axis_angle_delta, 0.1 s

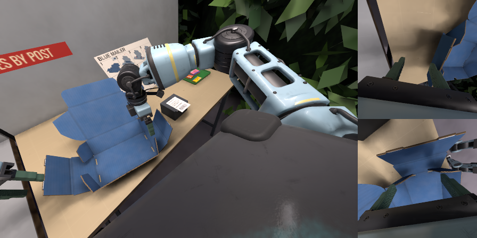R 493 -154 111, -8 1 -100, -99 11 8, 110. L 510 235 104, -5 -35 -94, -9 -93 35, 60. Base. Head -40 48. Camera 150 -51 510, 51 -43 -74, -64 -77 0

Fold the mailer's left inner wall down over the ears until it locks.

right position: -0.2 0.2 -1.3; rotation: 0.16 -0.94 0.29 0.1
left position: 0.0 -0.6 -1.4; rotation: -1.00 0.06 0.01 2.5
base: 0.0 0.0 0.0
head: 0.1 0.0
